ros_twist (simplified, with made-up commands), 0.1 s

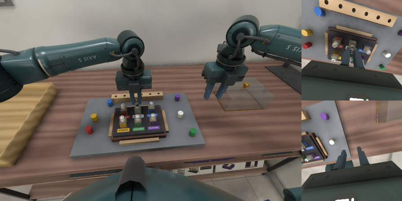R 425 -261 158, 0 0 -100, 0 -100 0, 34. L 461 9 121, 0 0 -100, -1 -100 0, 12. Base. Camera 110 -8 475, 70 -7 -71, -10 -99 0

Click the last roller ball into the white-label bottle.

right_twist: {linear: {x: 0.000, y: 0.000, z: 0.000}, angular: {x: 0.00, y: 0.00, z: 0.00}}
right_gripper: {position: 0.034}
left_twist: {linear: {x: 0.011, y: -0.001, z: -0.011}, angular: {x: 0.00, y: 0.00, z: 0.00}}
left_gripper: {position: 0.000}
cmd_vel: {linear: {x: 0.000, y: 0.000}, angular: {z: 0.00}}
